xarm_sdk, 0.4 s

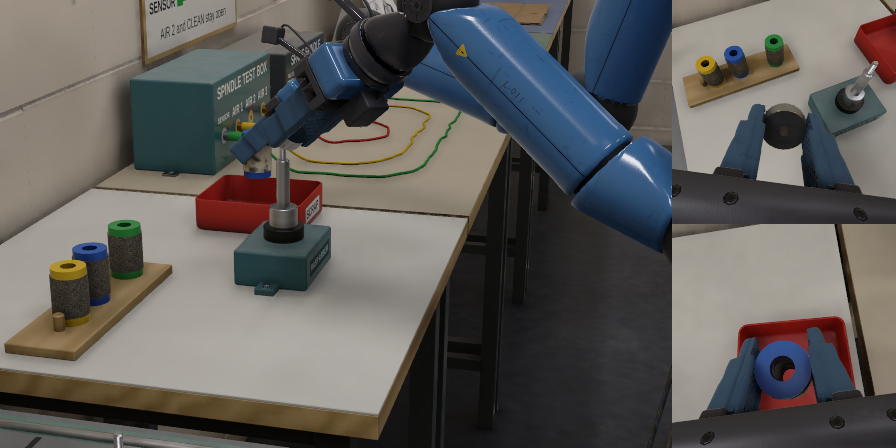R 612 -415 106, 72 -7 -69, -10 -99 0, 41. L 517 -56 217, 64 -40 -65, -63 -76 -16, 34. Camera 410 1070 490, 5 -95 -32, -100 -5 0
right.set_servo_cartesian([612.3, -415.4, 105.9, -179.8, -46.2, -6.1])
right.set_gripper_position(370)
left.set_servo_cartesian([516.9, -55.8, 217.3, -166.2, -48.0, -50.3])
left.set_gripper_position(311)

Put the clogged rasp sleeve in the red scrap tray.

right.set_servo_cartesian([612.2, -414.8, 98.9, -179.8, -46.2, -6.1])
right.set_gripper_position(253)
left.set_servo_cartesian([516.5, -55.5, 217.8, -166.2, -48.1, -50.3])
left.set_gripper_position(213)
